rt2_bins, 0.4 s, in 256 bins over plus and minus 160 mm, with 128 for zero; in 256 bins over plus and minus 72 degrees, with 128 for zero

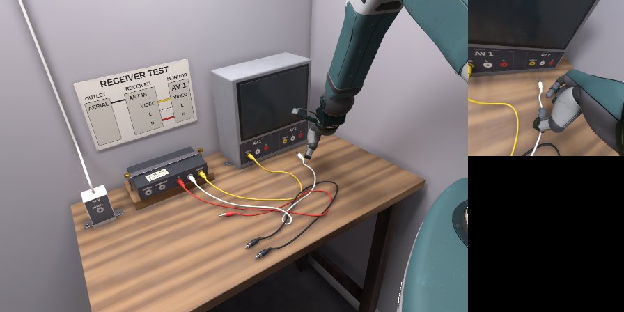R 493 -399 56, 21 23 -95, 34 -93 -16, 17, tips 17 24 107, 17 68 108, 6 43 74. Camera 151 368 568, 54 -66 -52, -80 -59 -8

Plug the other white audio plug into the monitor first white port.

0 124 122 120 132 78 90 223 128 131 128 128 126 128 128 128 128
